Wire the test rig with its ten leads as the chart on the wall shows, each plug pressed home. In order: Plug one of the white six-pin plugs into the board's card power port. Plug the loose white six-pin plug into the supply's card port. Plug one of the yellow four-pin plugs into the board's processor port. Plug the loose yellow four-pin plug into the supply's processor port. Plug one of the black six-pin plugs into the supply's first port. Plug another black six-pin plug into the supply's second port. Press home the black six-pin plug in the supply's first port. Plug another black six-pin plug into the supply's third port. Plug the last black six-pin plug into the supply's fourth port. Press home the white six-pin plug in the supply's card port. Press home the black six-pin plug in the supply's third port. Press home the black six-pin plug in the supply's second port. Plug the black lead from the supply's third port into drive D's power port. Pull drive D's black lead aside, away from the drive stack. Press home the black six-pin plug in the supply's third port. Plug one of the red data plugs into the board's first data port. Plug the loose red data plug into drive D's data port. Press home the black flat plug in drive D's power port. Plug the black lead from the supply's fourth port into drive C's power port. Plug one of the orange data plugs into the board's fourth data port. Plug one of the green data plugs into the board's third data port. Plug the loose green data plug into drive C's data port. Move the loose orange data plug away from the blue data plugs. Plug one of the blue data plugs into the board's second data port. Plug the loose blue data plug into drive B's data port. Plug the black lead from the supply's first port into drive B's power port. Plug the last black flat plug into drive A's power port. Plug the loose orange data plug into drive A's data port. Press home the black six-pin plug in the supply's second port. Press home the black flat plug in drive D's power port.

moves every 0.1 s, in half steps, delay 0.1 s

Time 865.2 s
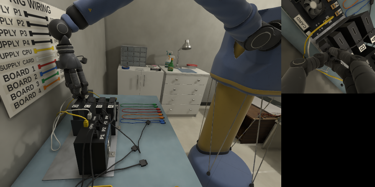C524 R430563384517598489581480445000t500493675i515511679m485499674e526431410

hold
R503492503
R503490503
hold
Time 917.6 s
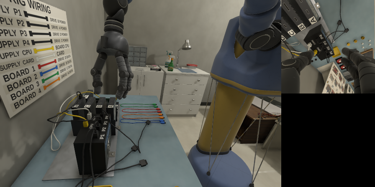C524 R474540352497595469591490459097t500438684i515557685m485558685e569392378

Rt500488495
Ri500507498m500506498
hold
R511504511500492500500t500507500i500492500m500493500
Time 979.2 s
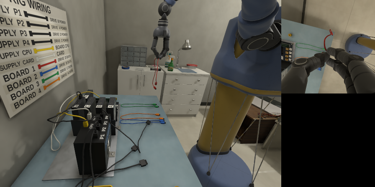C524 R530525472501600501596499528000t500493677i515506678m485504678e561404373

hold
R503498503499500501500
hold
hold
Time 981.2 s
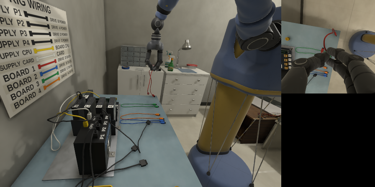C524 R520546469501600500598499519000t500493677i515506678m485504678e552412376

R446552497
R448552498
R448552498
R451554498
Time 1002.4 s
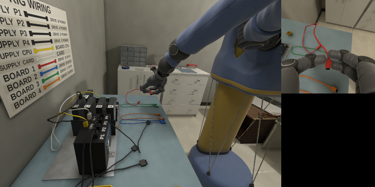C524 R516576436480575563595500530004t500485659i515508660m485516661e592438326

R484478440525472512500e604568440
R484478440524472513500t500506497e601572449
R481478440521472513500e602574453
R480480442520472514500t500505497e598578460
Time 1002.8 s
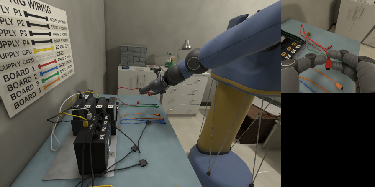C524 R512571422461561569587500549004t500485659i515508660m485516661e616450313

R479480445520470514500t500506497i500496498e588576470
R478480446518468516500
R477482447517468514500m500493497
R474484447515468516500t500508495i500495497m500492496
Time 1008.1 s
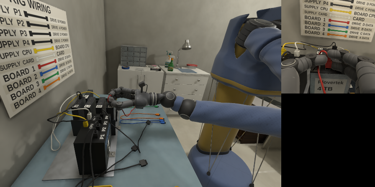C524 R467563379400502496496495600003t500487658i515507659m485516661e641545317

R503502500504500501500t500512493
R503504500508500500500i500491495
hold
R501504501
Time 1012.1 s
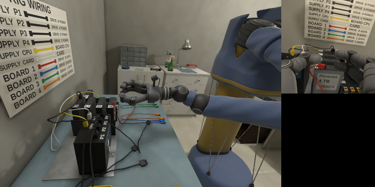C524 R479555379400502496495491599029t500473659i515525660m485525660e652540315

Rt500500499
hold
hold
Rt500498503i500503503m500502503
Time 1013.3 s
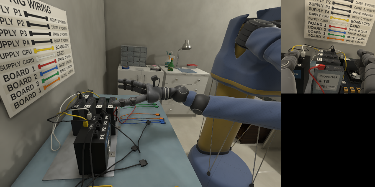C524 R479555379400502496496491599152t500410677i515589679m485588679e652540315

R503492500497508497500t500508500i500491500m500491500e510482493
R509486497493520490500t500512500i500488500m500488500e533454482
R514480492490530484500t500512499i500490499m500489499e544432476
R517478489489532483500t500509499i500491499m500490499e533400468
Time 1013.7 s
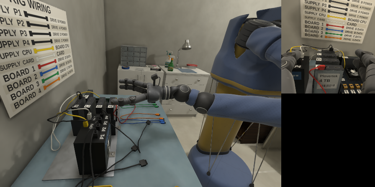C524 R480553378400506505504494600138t500419677i515580679m485579679e656536313

R516480490487534481500t500506500i500490500m500489500e510368462
R514482492486534480500t500505500i500489500m500488500
R511484492485534481500t500506500i500489500m500488500
R507484490483534483500t500507500i500489500m500488500
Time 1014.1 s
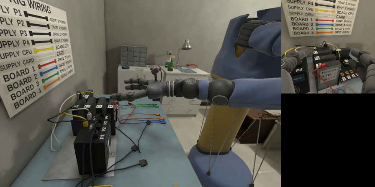C524 R483550377406520527527501596117t500427677i515567678m485566678e660513307

R506486489483534486500t500508500i500489500m500488500
R504490490482534487500t500508500i500488500m500488500
R502494490480534488500t500509500i500488500m500488500e459406495
R499496487479534490500t500509500i500488500m500488500e452412499
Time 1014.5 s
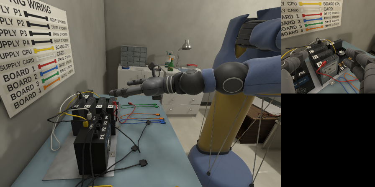C524 R484549375417533545550510586093t500437677i515553678m485551678e656490304

R497498486480534491500t500509500i500488500m500488500e445422504
R496500487480532491500t500509500i500488500m500488500e443428505
R493502487480532494500t500510500i500488500m500488500e438434508
R492506486479532495500t500512500i500488500m500488500
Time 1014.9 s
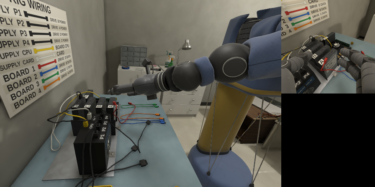C524 R483550372432545558570518569067t500448677i515539678m485536678e646472304

R492508486477532497500t500512500i500487500m500488500
R490506487477532500500t500512500i500489500m500495500
R489508486479532501500t500512500i500494500m500495500
R490508484479532504500t500512500i500497500
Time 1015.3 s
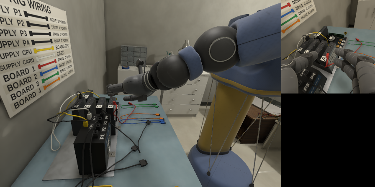C524 R481553368447556564585527546039t500463677i515525678m485525678e633458307

R490508487479532504500t500501500i500498500m500499500
R490508487479532504500t500507498i500493498m500493498
R490508487479532507500t500504500i500499500m500499500
R490508487481532510500i500501500m500501500
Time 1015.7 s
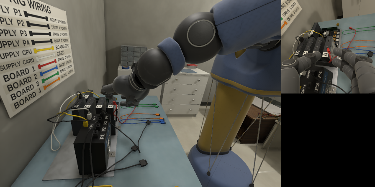C524 R479555365461564566592535520026t500472676i515520678m485520677e619448312

R493506490486524508500t500500501i500502500m500501500
Rt500502500i500502500m500502500
R503498500497502500500
hold
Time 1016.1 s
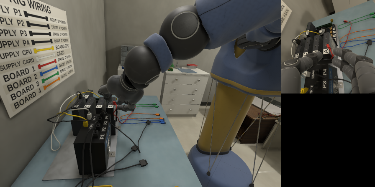C524 R477557363467568566592540504025t500475677i515522678m485522677e610442317

hold
hold
R497510514501498501500t500498500i500502500m500502500
R495522524504496501500e483528497
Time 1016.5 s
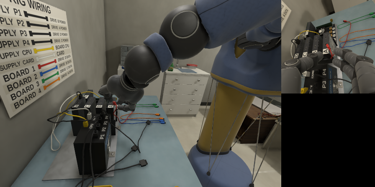C524 R477557363467568566592540504025t500476677i515523678m485523678e610441317

R497526525e480532497
R497520523501498501500
R497514517
R497508514
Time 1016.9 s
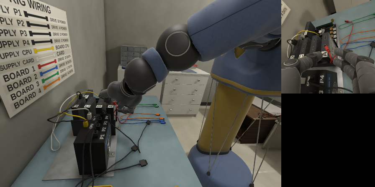C524 R476563368466566567591541507028t500474677i515524678m485525678e608446316

R497508511
R497508511
R498504507
hold
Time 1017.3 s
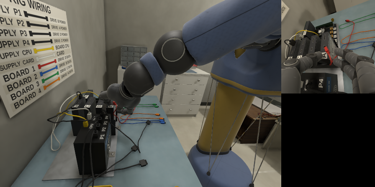C524 R475565370466566567591541507028t500474677i515524678m485525678e606448316

hold
R503496503
Rt500504500i500496500m500497500
Rt500505500m500496500
Rt500505500i500495500
Rt500505500i500495500m500496500
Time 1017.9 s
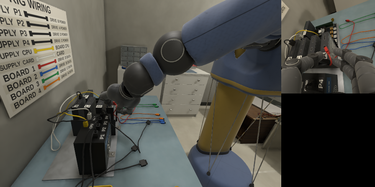C524 R475566370466566566591541507021t500478677i515521678m485522678e606448316

Rt500505500i500495500m500496500
Rt500505500i500495500m500496500
Rt500505500i500495500m500496500
Rt500505500i500495500m500496500
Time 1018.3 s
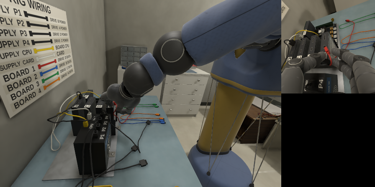C524 R475566370466566566591541507010t500484677i515515678m485517678e606448316

Rt500505500i500495500m500496500
Rt500505500i500495500m500496500
Rt500505500i500495500m500496500
Rt500499500i500500499m500496500
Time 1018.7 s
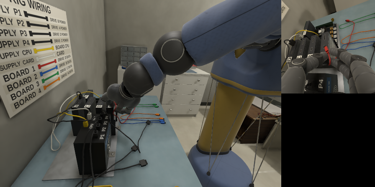C524 R475566370466566566591541507000t500489677i515511678m485513678e606448316

Rt500499499i500500499m500495500
Rm500495500
Rm500495500
Rt500501500m500499500
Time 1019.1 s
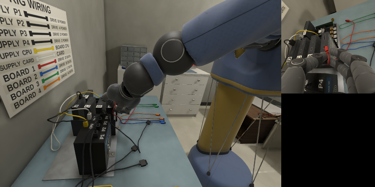C524 R475566370466566566591541507000t500488676i515511678m485509678e606448316

Rt500505498i500497499m500497498
Ri500496499
hold
Rm500497499
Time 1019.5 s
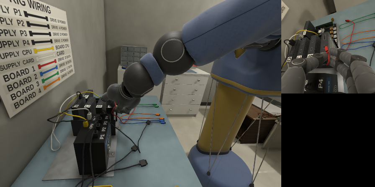C524 R475566370466566566591541507000t500490676i515510678m485508677e606448316

hold
hold
R510484502
R518474504499500501500
R528470523489502506500
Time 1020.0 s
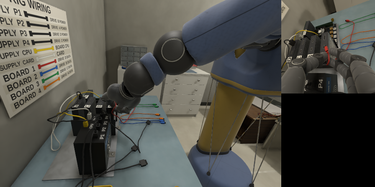C524 R475565370466566566591541507000t500490676i515510678m485507677e607447316

R531472543479504512500
R528476557470506518500t500504499
R525484563469508519500
R518490567466506517500e471432539
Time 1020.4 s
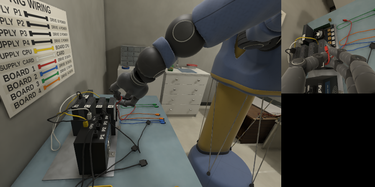C524 R481560377461572558587549498000t500490676i515510678m485506677e611435319

R509494567464504512500e451428553
R499498565463502505500e430430566
R491504562462500501500
R484508561460498497500
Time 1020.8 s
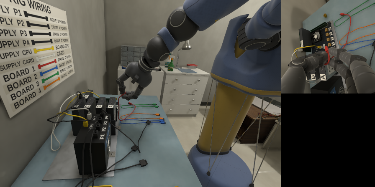C524 R483559390456581539583553482000t500490676i515510678m485506677e602418330

R482512556462496495500
R480512553462494492500
R477512548463494491500
R475514541465496487500e382474632
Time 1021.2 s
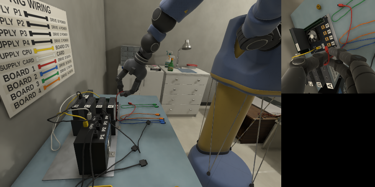C524 R478563401458590514585544470000t500490676i515510678m485506677e581406351

R473516532465498484500e387486633
R471516522466498480500
R469516514469498474500
R470516507472500471500
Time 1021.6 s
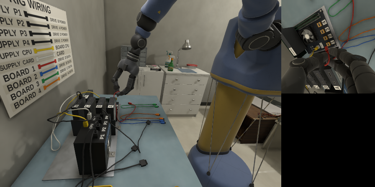C524 R473567407469595489589525462000t500490676i515510678m485505677e560401378

R470518501473500470500e414550587
R470520498475500471500e414572570
R469528497475500471500e414588561
R475540497479500476500e420596553
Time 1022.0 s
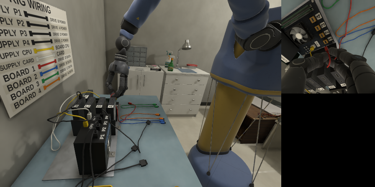C524 R466571407490595471591497459000t500491676i515510678m485505677e543409396

R482550496482500481500e431588553
R490552493490500490500
R497548494
R501528496499500501500
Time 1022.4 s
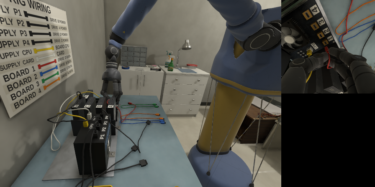C524 R462582405504592460590479461000t500491676i515510678m485505677e530425404

hold
hold
hold
hold
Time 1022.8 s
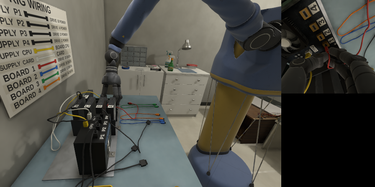C524 R462586404503591459590479461000t500491676i515510678m485505677e529427405

hold
R500502497511500494500
R499504493519500490500
R500502492514498492500
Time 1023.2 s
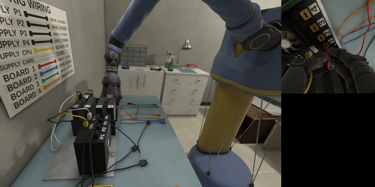C524 R461587404505592462589479460000t500491676i515510678m485505677e529428404

R500498497m500499500
hold
hold
R504500499506504503500i500496498
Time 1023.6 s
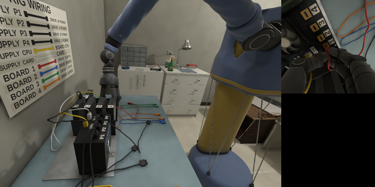C524 R461587404509594468589478460000t500491676i515510678m485505677e530428402

R504504496513504504500
Rt500504499
R503506494504502501500
R501508499i500496499m500501500
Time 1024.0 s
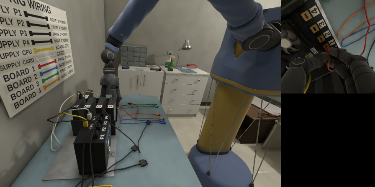C524 R461588404507596473589482457000t500491676i515510678m485503676e532427398

R501506499
R501508496
R503510494
R503510494
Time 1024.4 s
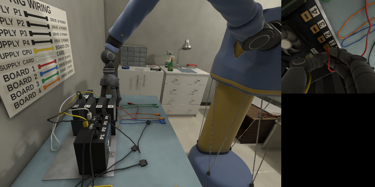C524 R461588404506596473588482457000t500491676i515510678m485503676e531428398

R503512494
hold
hold
Rt500504498i500494498m500499500
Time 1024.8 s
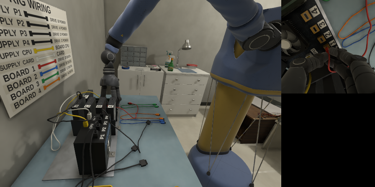C524 R461589404506596473588482457000t500492676i515511678m485503676e531428398

hold
R504510496499500501500t500506498i500493498
R503508500490500498500t500507498i500492498m500498499
R503506503482502498500
R501506504477502500500t500508497i500491497m500496498
R503506506477500497500t500508496i500489496m500495498e468540548
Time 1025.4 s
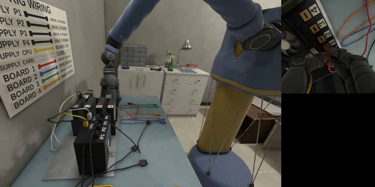C524 R461589404507594467588479458000t500492676i515511679m485504677e529429402

R504502504484500498500
Rt500509495i500488495m500494497
hold
hold
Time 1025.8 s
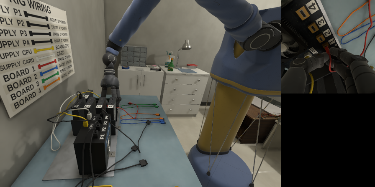C524 R461589404508590457588474460000t500492675i515512679m485503677e526432407

R503502503500504500500t500512495i500486495m500493497
R501502504500506500500t500513494i500486494m500492497
Rt500514494i500485494m500492496
R501504501i500484493m500491496
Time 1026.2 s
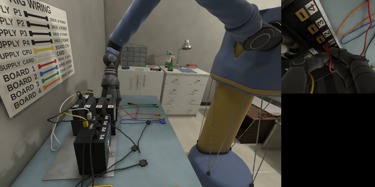C524 R461589404507590457587474458000t500492675i515512679m485503676e526432408

R501506501500502500500t500515493
R501508504i500483493
Rt500516492i500482492m500490495
R501508501
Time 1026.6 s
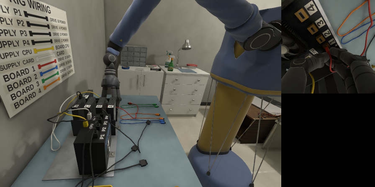C524 R461590404506590457586473457000t500493675i515512679m485503676e526433408

Rt500517491i500481492m500489494
hold
Rt500518490i500480491m500488494
R503506503
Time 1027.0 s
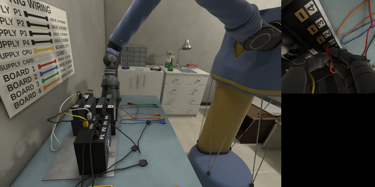C524 R461590404507590457586473457000t500494675i515512679m485503676e526433408

R503506503499500501500t500519490i500478491m500487494
hold
R500506503t500520489i500477490m500486493
R500508503
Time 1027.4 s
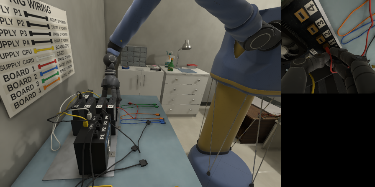C524 R461590404506590457586473457000t500494674i515512679m485503676e526433408

R501510501t500521488i500476489m500485492
R501512501
R501514504t500522487i500475488m500484491
R501512504
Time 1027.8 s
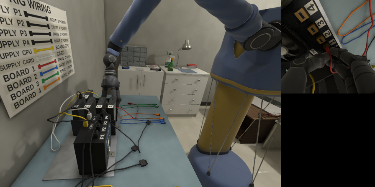C524 R461591404506590457586473457000t500494674i515512679m485502676e525434408

R503510503t500523486i500474488m500483491
hold
Rt500524486i500473488m500482491
hold
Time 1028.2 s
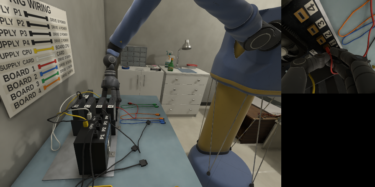C524 R461591404506590457586473457000t500495674i515513678m485502676e525434409

hold
R500512503
hold
R501514501
hold
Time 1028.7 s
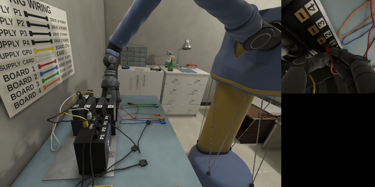C524 R461591404507590457586473457000t500495674i515513678m485502676e525434409

R501514504
hold
hold
R503508503
R503502503
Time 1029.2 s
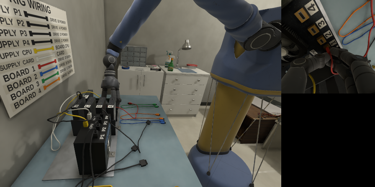C524 R461591404507590457586473458000t500495674i515513679m485502676e525434409

R501500501
R503498503
R503498503
hold
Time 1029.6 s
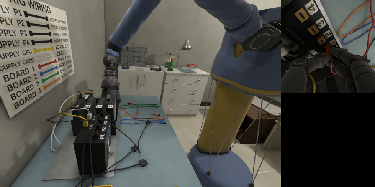C524 R461591404507590457586473457000t500495674i515513679m485502676e525434408

hold
Rt500520488i500477489m500486492
Rt500503496i500492495m500502498
Rt500483501i500509498m500517501
Rt500477502i500516499m500525502
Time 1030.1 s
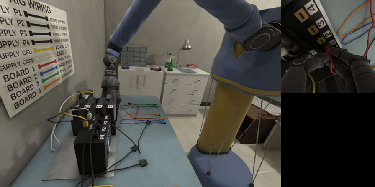C524 R461591404506590457586473457000t500493674i515513678m485504675e525433408

Rt500475503i500517500m500522503
Rt500488502i500511501m500517503
Rt500497501i500503501m500515503
R503496497m500516503
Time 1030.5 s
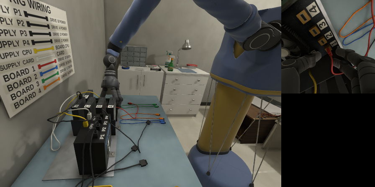C524 R460591405506590457587474458032t500470677i515530678m485520676e525434409

Rm500517502
R506496497t500499500m500518502
R507496496m500518502
Rt500498500m500518503
R509496494m500519503
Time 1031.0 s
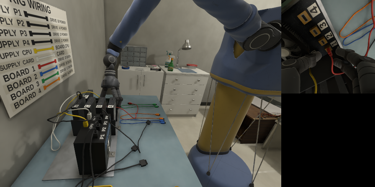C524 R460591405506590456587474458033t500471677i515529678m485524677e525434409

Rt500498500
R509496494t500498500m500520502
R509496494
R509492497m500520503
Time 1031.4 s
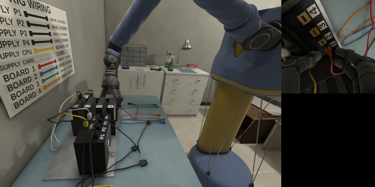C524 R461591406506590456587474458035t500470676i515529678m485526678e525433409

R508486503
R507480507m500517502
R506474511m500512501
R504468516t500501500m500508500
